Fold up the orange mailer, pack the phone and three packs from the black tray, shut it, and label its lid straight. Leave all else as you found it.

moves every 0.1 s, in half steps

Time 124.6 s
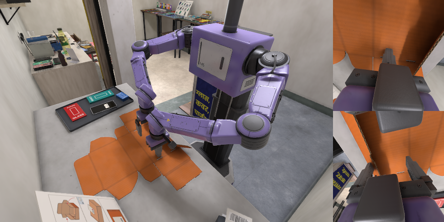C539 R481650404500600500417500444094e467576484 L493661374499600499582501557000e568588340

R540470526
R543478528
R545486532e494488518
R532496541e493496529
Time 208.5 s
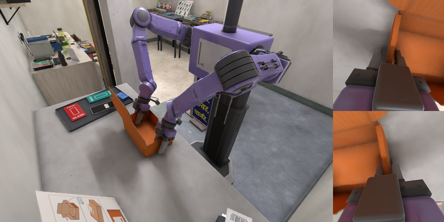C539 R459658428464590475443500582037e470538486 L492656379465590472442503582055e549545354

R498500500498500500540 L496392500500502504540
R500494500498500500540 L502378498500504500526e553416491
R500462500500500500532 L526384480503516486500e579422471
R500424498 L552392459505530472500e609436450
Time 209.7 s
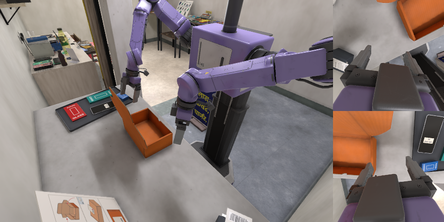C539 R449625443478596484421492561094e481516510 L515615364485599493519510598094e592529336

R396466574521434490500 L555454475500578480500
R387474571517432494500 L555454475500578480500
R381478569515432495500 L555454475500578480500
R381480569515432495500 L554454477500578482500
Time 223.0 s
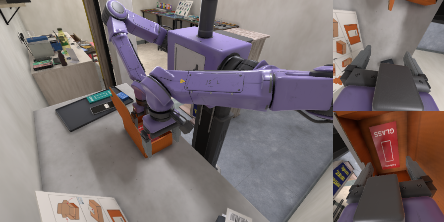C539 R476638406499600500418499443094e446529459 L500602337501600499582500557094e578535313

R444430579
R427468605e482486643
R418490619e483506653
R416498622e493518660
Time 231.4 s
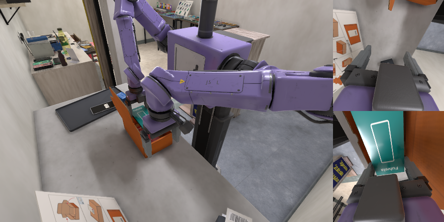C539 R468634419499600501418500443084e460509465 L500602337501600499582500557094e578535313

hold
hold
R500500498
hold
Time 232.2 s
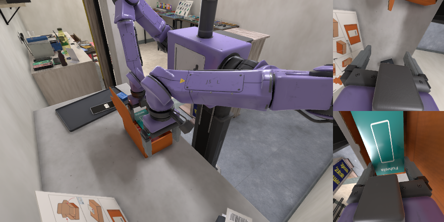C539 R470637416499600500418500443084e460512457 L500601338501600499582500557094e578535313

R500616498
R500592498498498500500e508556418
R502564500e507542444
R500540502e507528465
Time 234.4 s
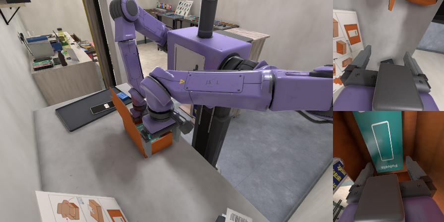C539 R470654415499600501418500443094e461521444 L499602337501600499582500557094e578535313

R493378509
R484376525
R465400551
R444438579
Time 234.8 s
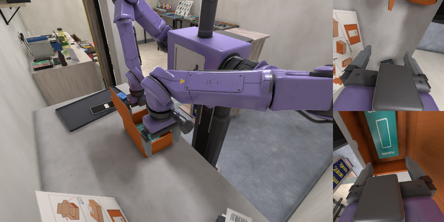C539 R468634418499600500418499443094e459510464 L500602337501600499582500557094e578535313

R430474602
R421492613e479504631
R419500615500502500500e485512631
R418502617500504500500
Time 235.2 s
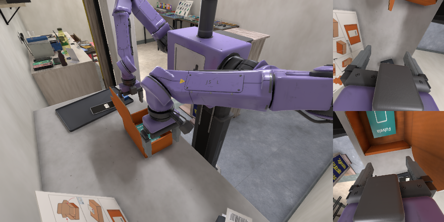C539 R455631435500600500418500443094e456509486 L499602337501600499582500557094e578535313

R415506610502516500500
R408510604502532500500
R403514587502550500500e502518560
R405518569502562500500e495516534
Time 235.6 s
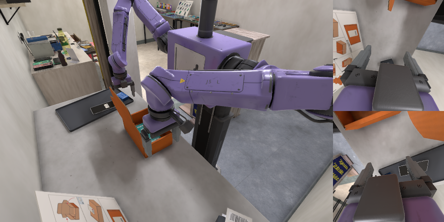C539 R443632450500600499413500452094e457512503 L500601338501600499582500557094e578535313

R411520550502570500500e489514507
R418522536502574500500e483512486
R425522525502576502500e482510476
R430520517502576502500
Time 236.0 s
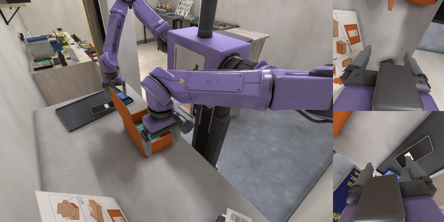C539 R429635458500600500401500489094e455515503 L499602338501600499582500557094e578535313

R432520516502576502500
R434520514500574500500
R435520512500574500500
R435520510500574500500
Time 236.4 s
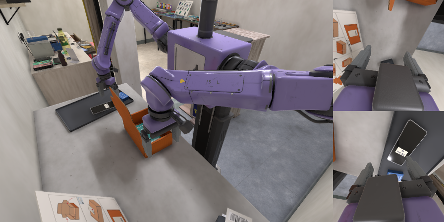C539 R416639461500600500407500537094e451517498 L499602337501600499582500557094e578535313

R435518510500574502500
R435518510500574502500
R441518508500568502500
R451516507500556502500e481522484
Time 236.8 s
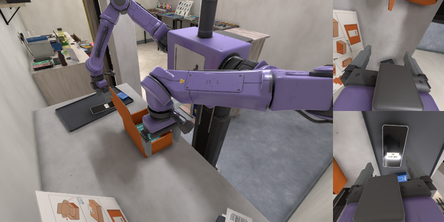C539 R406642463500600500430500572094e447520493 L500602337501600499582500557094e578535313

R467510505500540500500e487516491
hold
R494502501
hold
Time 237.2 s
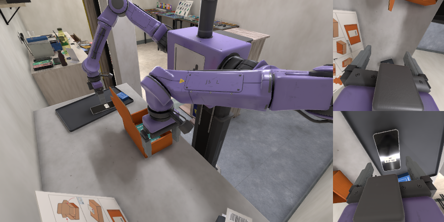C539 R402643464500600500444500583094e445522492 L499602337501600499582500557094e578535313

hold
hold
R502536504500500502500
R501570508
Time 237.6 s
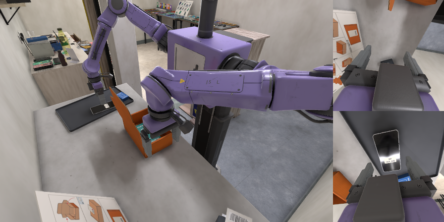C539 R402646464500600500444500583094e445523491 L500602337501600499582500557094e578535313

R503584508
R502570504
R500554502
R500544502
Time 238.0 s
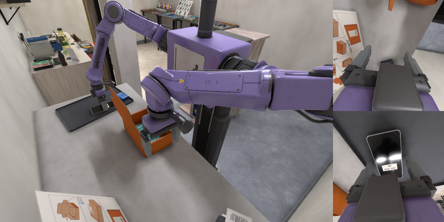C539 R402658465500600500444499583094e440531488 L499602337501600499582500557094e578535313

R500530500
hold
R500506500498502500500
R500500500
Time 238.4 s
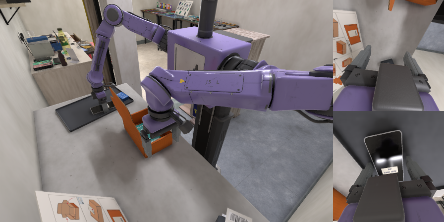C539 R402661465500600500444500583094e439534487 L499602337501600499582500557094e578535313

hold
hold
hold
R500500500500500500497
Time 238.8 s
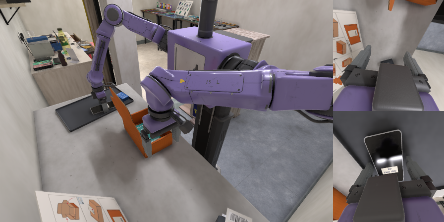C539 R402661465500600500445500583093e439534488 L500602337501600499582500557094e578535313

hold
R500500500500500500497
hold
R500500500500500500497
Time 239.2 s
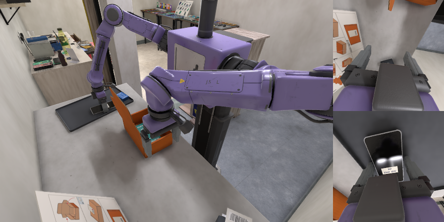C539 R402661465500600500445500583088e439534488 L499602337501600499582500557094e578535313

hold
R500500500500500500497
hold
R500500500500500500497
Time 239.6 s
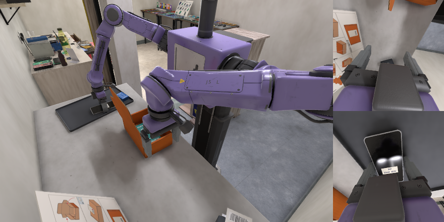C539 R402661465500600500445500583079e439534488 L499602337501600499582500557094e578535313

hold
R500500500500500500497
hold
hold
R500500500500500500496
R500500500500500500508
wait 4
R502484500
R502466500
R502424500500496500500
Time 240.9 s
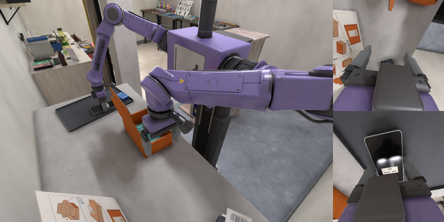C539 R402660465500600500445500583079e439532488 L499602337501600499582500557094e578535313

R508392499500492500500
R524384496502472500500e552422541
R545400492502450500500
R559432492502432500500
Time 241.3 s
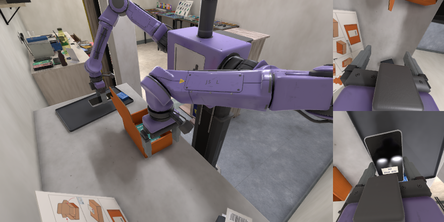C539 R404644464499600500438500578079e447521494 L499602337501600499582500557094e578534313

R565456490500424500500
R567474488500422500500
R568480486500422500500
R568482486500422500500
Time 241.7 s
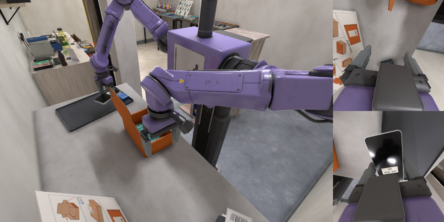C539 R415636462499600500409499541079e453515499 L499602337501600499582500557094e578534313

R568484486502422500500e519492532
R568484486502422500500e519494532
R570484483502422500500
R575484477500422498500
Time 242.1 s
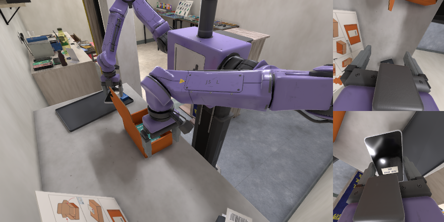C539 R427634460499600500400499497079e456513504 L499602337501600499582500557094e578535313

R582486466500422498500
R591488449500426500500
R599488431500432500500e497488464
R601492413500450500500e493488431
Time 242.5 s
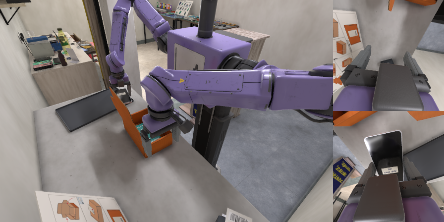C539 R441632452499600500411499455079e457511502 L499601338501600498582500557094e578534313

R596496397500468500500e487488404
R591502386e492488379
R590504380e501492367
R590506378
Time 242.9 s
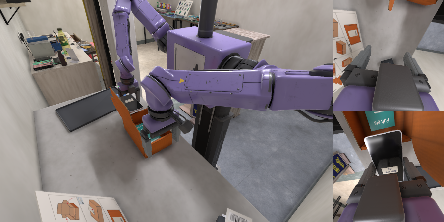C539 R456632435498600501418499443079e456509484 L499602337501600498582500557094e578534313

R590506378
R588504378
R586504380
R574504397
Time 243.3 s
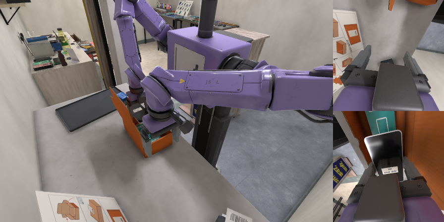C539 R470633415498600501418499442079e460510462 L499602337501600498582500557094e578534313

R560502417498502498500e517520431
R537500449e508516463
R518500476e500510484
Re501504494
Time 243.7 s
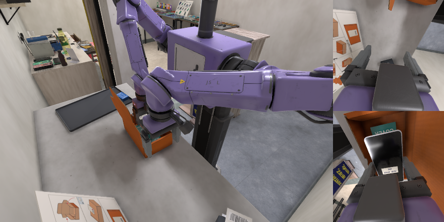C539 R477634405499600500418499443079e463512454 L500602337501600499582500557094e578535313

R502498498
hold
hold
hold
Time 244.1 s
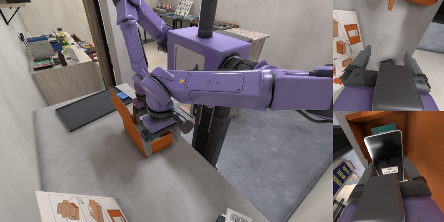C539 R478634404499600500418499443079e463512453 L499602337501600499582500557094e578534313

R500532500
R500566500
R500592500
R500596498
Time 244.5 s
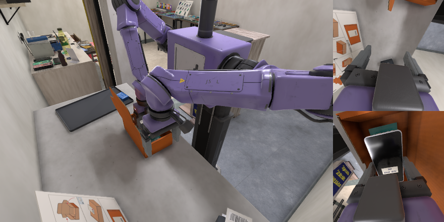C539 R478640404499600500418499443079e463516446 L500601338501600499582500557094e578534313

R500578498
R500554500
R500536500
R500528502
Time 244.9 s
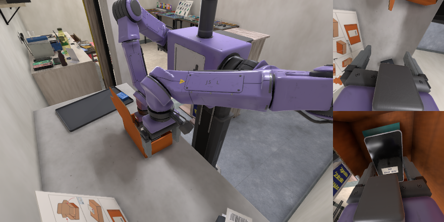C539 R478653404499600500418499443079e465522438 L499602337501600499582500557094e578534313

R500518502
hold
hold
R500500500
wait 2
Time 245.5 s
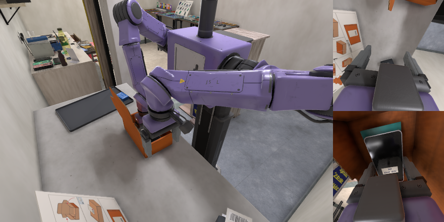C539 R478656404499600500418499443079e466524436 L500602337501600499582500557094e578534313

R500502500500500500515
hold
hold
hold
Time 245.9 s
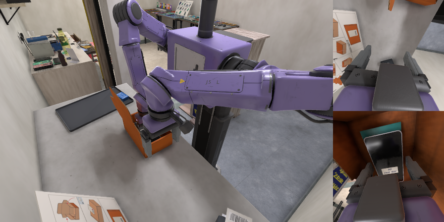C539 R478656404499600500418499443094e466524436 L500602337501600499582500557094e578534313

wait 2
R500486500
R500460500
R500426500e482456559
R500394502e480442582
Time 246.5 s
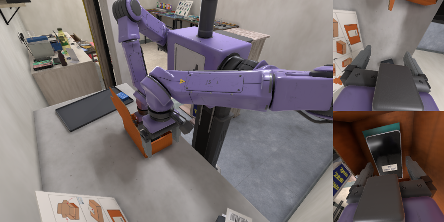C539 R478652404499600500418499443094e465521440 L499602337501600499582500557094e578534313

R490384515e478438602
R474394540e477442614
R453424568e472456620
R437456592e470472620
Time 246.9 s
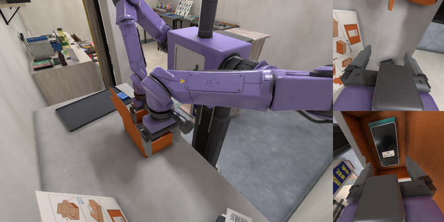C539 R474633409499600499418499443094e461511458 L500602337501600499582500557094e578535313

R425482607e471484618
R421496613e473494618
R421500615e478500620
R420500617e484506623
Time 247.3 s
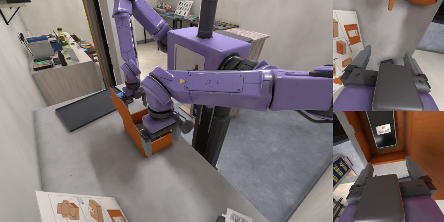C539 R462631426500600499418499443094e457509478 L499602337501600499582500557094e578535313

R420502617e494510626
R420502617502504500500e502514625
R422506619502512500500e513516618
R426510619502526500500e520514604
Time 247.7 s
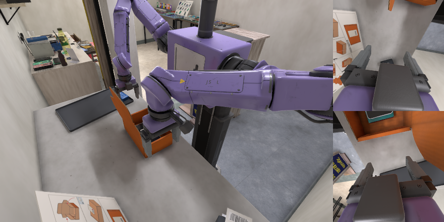C539 R449631445500600499417499445094e456511499 L499602337501600499582500557094e578535313

R430516618502542502500e526510583
R439520613502558502500
R446522603502568500500
R453524594502574500500
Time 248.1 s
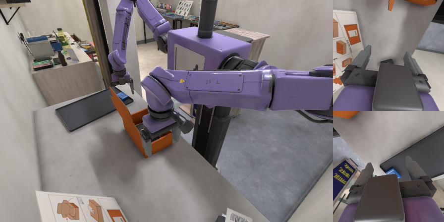C539 R439633461500600499406499465094e460513511 L499602338501600499582500557094e578535313

R460524585502576500500
R466526577502576500500e502486480
R467524573502576500500e498488476
R469524571500574500500e494494481
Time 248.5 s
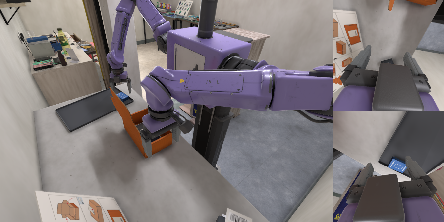C539 R433638477500600499401500513094e461512510 L499601337501600499582500557094e578535313

R469522569500574502500e493502493
R469522569500574502500e492508501
R474522564502568500500
R477518554500556500500
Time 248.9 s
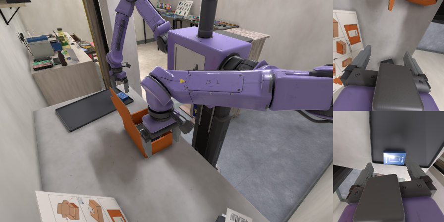C539 R428641487499600499412500548094e460512510 L499602337501600499582500557094e578535313

R484512537500538500500
R492506519
R497502508502508500500
hold
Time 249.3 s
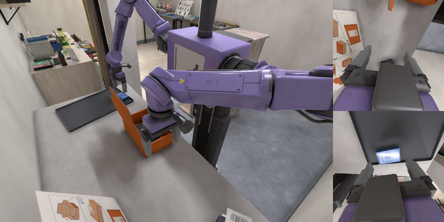C539 R426643493499600499425500566094e459513511 L499602337501600499582500557094e578535313

hold
R500500500500500500500
R500506500
R504538502
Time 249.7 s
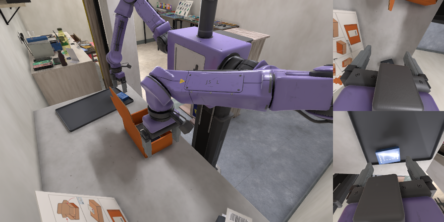C539 R426643493499600500425500566094e459513510 L499602337501600499582500557094e578535313

R506570505
R506580505
R504568502
R502554500
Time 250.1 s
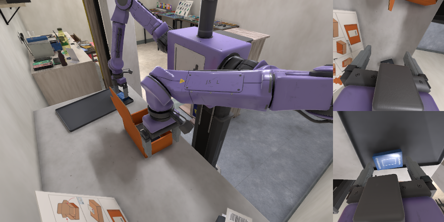C539 R426654493500600500425500566094e451520506 L499602337501600499582500557094e578535313

R502544500
R502530500
hold
hold
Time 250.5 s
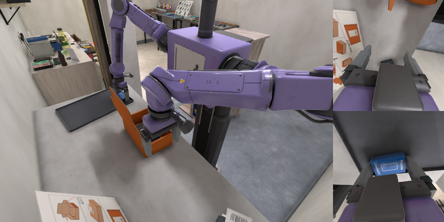C539 R427661493500600500425500566094e446525503 L500602337501600499582500557094e578535313

hold
hold
R500500500500500498497
hold
R498500500500500500497
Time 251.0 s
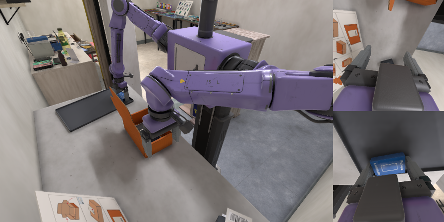C539 R427661493500600500425500566091e446525503 L500602337501600499582500557094e578535313

hold
R500498500500500500497
hold
R502500500500500500497
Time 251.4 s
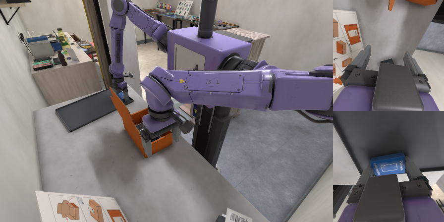C539 R426661493500600500425500566085e447525503 L500602337501600499582500557094e578535313

hold
R500500500500500500497
R500500500
hold
R500500500500500500496
R500500500500500500508
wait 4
R500486500
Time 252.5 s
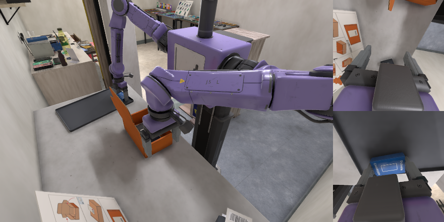C539 R426661493500600500425500566082e447525503 L499602337501600499582500557094e578535313

R500466500
R500426498500498500500
R503394494500492500500e580432550
R512386475500472500500e586430543
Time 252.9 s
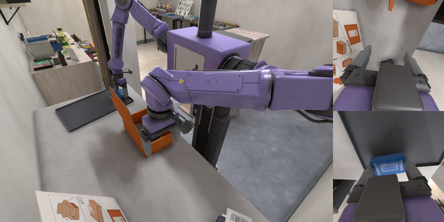C539 R426651493500600500424500565082e453518507 L499602337501600499582500557094e578535313

R523400454500450500500e573438517
R528430438500434498500e547456496
R529456430500426498500e525474490
R529472426500422498500e511488493
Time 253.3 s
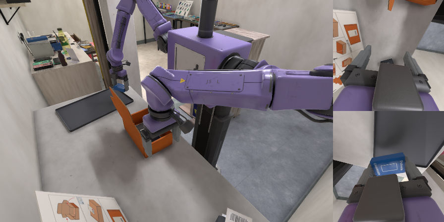C539 R430638486500600500410500543082e463509509 L500601338501600499582500557094e578534313

R531480427500422500500e504496496
R531480425500420502500e500500498
R536482423500422500500e496502498
R540482415500422500500
